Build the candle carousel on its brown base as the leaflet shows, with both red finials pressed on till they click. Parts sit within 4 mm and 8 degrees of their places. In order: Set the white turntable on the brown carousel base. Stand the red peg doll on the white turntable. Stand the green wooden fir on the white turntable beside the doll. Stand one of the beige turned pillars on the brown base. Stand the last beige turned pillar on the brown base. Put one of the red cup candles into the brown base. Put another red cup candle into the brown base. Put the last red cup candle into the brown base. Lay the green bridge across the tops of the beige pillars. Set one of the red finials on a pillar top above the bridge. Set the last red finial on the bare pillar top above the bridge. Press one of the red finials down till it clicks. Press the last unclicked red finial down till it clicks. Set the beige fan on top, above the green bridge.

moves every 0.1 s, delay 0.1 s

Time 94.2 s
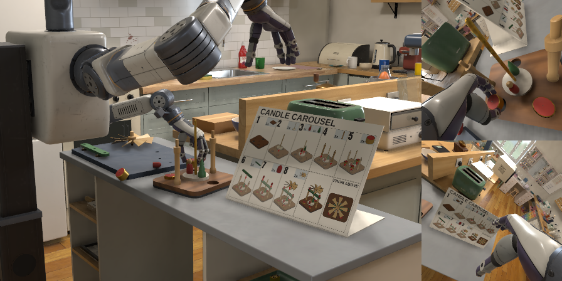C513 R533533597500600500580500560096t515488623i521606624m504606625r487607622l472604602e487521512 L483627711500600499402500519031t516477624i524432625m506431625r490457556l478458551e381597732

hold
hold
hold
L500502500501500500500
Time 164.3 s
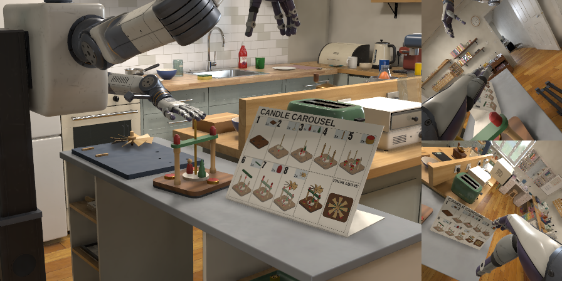C513 R533516597500600500580500560096t515488623i521606624m504606625r487607622l472604602e487503512 L475592668527588461449547572029t555396574i527357597m504347602r482355597l460377585e381558746

L500479500
L500491500
hold
L500500500
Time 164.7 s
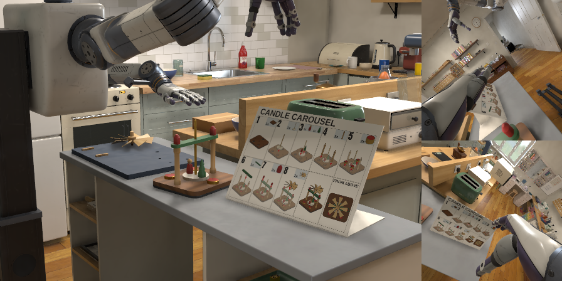C513 R533516597500600500580500560096t515488623i521606624m504606625r487607622l472604602e487503512 L475585668527588461449547572029t555396574i527357597m504347602r482355597l460377585e382555747

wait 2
Lt504502501i500501502
Lt519519512i499508510m501506506r500509508l500502502
Lt522547530i498518517m502521516r502545523l503522516
Lt500575544i497532524m502532520r506589506l511563514
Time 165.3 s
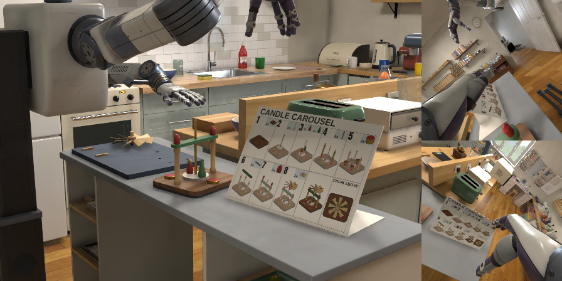C513 R533516597500600500580500560096t515488623i521606624m504606625r487607622l472604602e487503512 L475585668527588461449547572039t573414586i526365607m505355610r483370609l461383591e382555747

Lt457589539i498525516m501538515r507591462l517578483
Lt446570521i499517508r505556451l513556461
Lt455542504m500514502l510520462
Lt477519497l505502483
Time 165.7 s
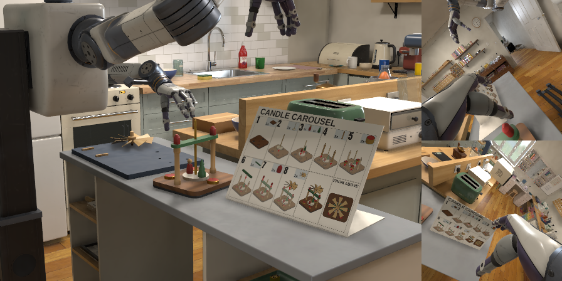C513 R533516597500600500580500560096t515488623i521606624m504606625r487607622l472604602e487503512 L475585668527588461449547572092t531500626i523395624m506391625r490460574l477460570e382555747

Lt491508498r500500494l502500494
L500500500501500501500t496489500i500510500m500512500l501500498
L500500501503500502500t498489501m500513500
L499500503505500503500t499487500i500509499m500512500
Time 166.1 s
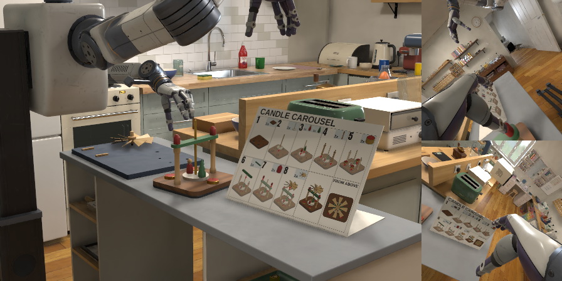C513 R533516597500600500580500560096t515488623i521606624m504606625r487607622l472604602e487503512 L475585668526589462449546573082t515502625i523406626m506403625r490460567l479461560e382554748

L498500504508499506500t500489500i501509499m500512500
L498500505512499508500t500488500i501511500m500512500
L499500506514499510500t500487500i500513500m500512500
L499501506515499510500t500489500i500512500m500512500
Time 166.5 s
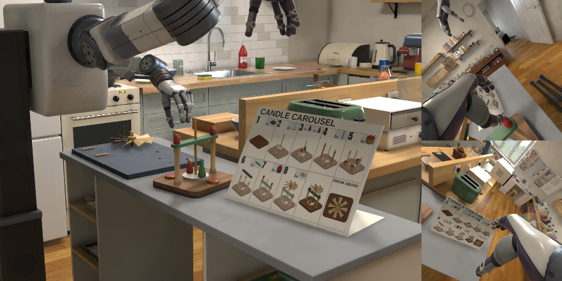C513 R532516597500600500580500560096t515488623i521606624m504606625r487607622l472604602e487503512 L474585671517595476444530578055t515488625i524419625m506418625r490460567l479461560e387548749

L499501507515498510500t500490500i500505500m500510500e521477502
L498502507514498510500t500498500i500505500m500505500
L498502507513499510500t500498500m500503500
L499506505510499507500t500499500
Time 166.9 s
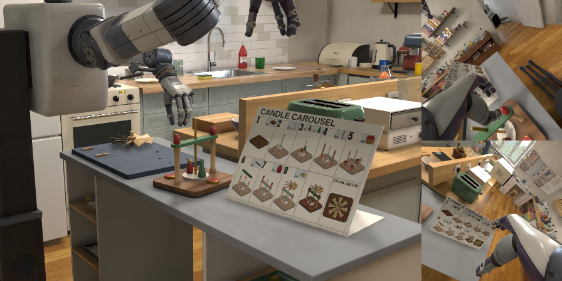C513 R533516597500600500580500560096t515488623i521606624m504606625r487607622l472604602e487503512 L473586674504600495440506580040t515481625i524427625m506427625r490460567l479461560e395540749

L500510502506500504500t500491498i499504499m500505499r500499498l500500498
L500511500t500497500i500502500m500501500r500500499l500500499
L500506500t500501500i500499500m501499500l500500501
Lt500503501r500500501l500500501
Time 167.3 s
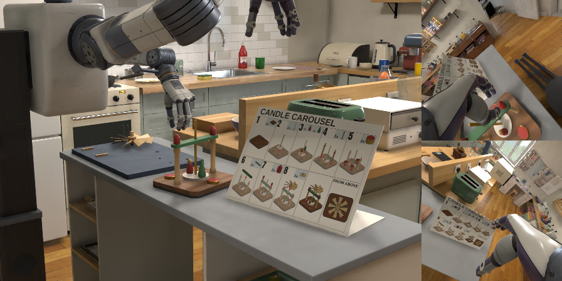C513 R533516597500600500580500560096t515488623i521606624m504606625r487607622l472604602e487503512 L472589675500600500440500580033t515477624i523429625m506429625r490460566l478461559e397540749

Li500499500
hold
L500501500
L500503500
L500507500
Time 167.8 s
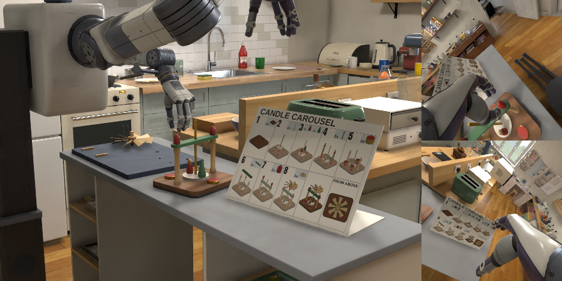C513 R533516597500600500580500560096t515488623i521606624m504606625r487607622l472604602e487503512 L472590675500600500440500580036t515478625i524428625m507428625r490460566l478461560e397541749

L499512500
L499516500
L500517501
L500515501
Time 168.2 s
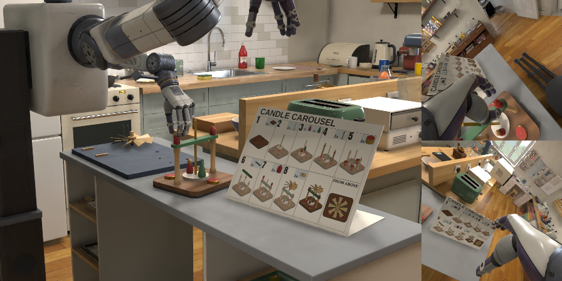C513 R533516597500600500580500560096t515488623i521606624m504606625r487607622l472604602e487503512 L472595675500600500440500580036t515478625i524428625m507428625r490460566l478461560e397543748

L500511500
L500507499
hold
L500501500
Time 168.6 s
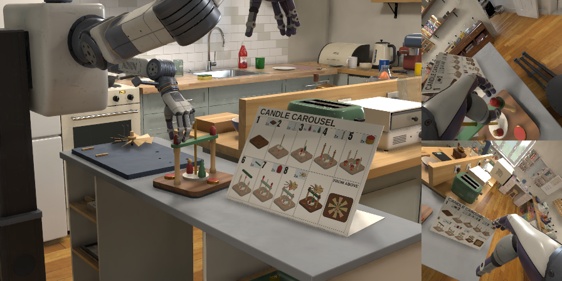C513 R533516597500600500580500560096t515488623i521606624m504606625r487607622l472604602e487503512 L472599675500600500440500580036t515478625i524428625m507428625r490460566l478461560e397545748

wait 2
Lt500494500i500504500m500504500
hold
Lt500494500i500504500m500504500
Lt500495500i500504500m500504500
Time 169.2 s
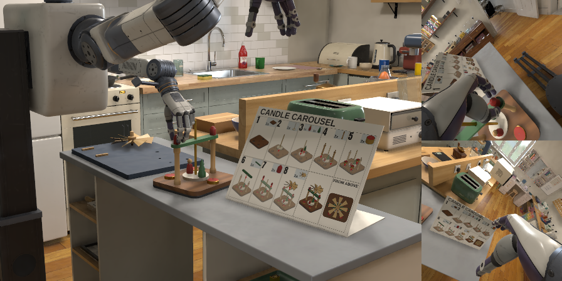C513 R533516597500600500580500560096t515488623i521606624m504606625r487607622l472604602e487503512 L472599675500600500440500580028t515473625i524431625m507431625r490460566l478461560e397545748

Lt500495500i500504500m500504500
Lt500496500i500504500m500504500
Lt500495500i500504500m500504500
Lt500495500i500504500m500504500
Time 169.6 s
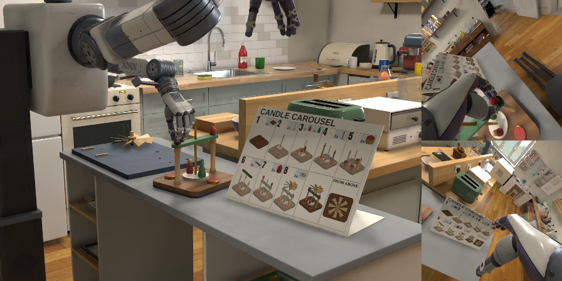C513 R533516597500600500580500560096t515488623i521606624m504606625r487607622l472604602e487503512 L472599675500600500440500580017t515468625i524436625m507436625r490460566l478461560e397545748

Lt500500499i500504500m499500500
Lt500496499i500501500m499501500
Lt500490497i499502499m500504498r500500498l501500499
Lt501485496i499504498m500506498r500500497l501500497
Lt501489497m500505498
